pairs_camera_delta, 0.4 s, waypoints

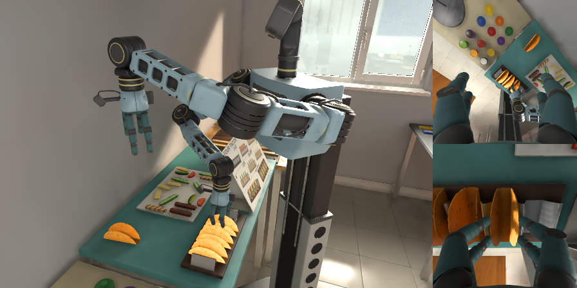R 17 280 1097, 0 91 41, 33 -39 86, 43, tips 19 -30 131, 19 29 131, -19 29 131, -19 -30 131. L -206 -14 762, -1 91 42, -39 -39 84, 112, tips 19 66 131, 19 -66 131, -19 -66 131, -19 66 131. Base. Camera 1629, 1 -91 -42

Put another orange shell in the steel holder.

R: position x=+0 y=+1 z=+0 rotation rx=+0.1 ry=-0.2 rz=+0.4 grip=+1 thumb thumb_x=+0 thumb_y=-1 thumb_z=+0 index index_x=+0 index_y=+1 index_z=+0 middle middle_x=+0 middle_y=+1 middle_z=+0 ring ring_x=+0 ring_y=-1 ring_z=+0 | L: position x=+0 y=+0 z=+0 | base forward=+0 left=+0 turn_left=+0.0
